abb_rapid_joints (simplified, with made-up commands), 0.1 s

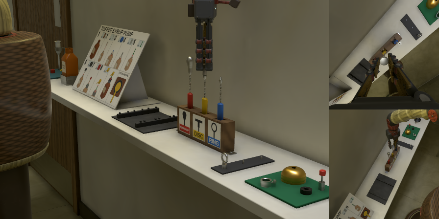R joints 45 25 32 81 0 42 -168, 468 -437 234, 0 0 -100, -84 -54 0, 26. Torso joints 427. Camera -668 -1382 482, 69 67 -25, 70 -72 -1
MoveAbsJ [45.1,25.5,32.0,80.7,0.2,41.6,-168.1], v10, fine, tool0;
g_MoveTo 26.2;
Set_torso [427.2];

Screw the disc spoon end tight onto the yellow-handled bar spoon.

MoveAbsJ [45.1,25.5,32.0,80.7,0.2,41.6,-162.3], v10, fine, tool0;
g_MoveTo 0.3;
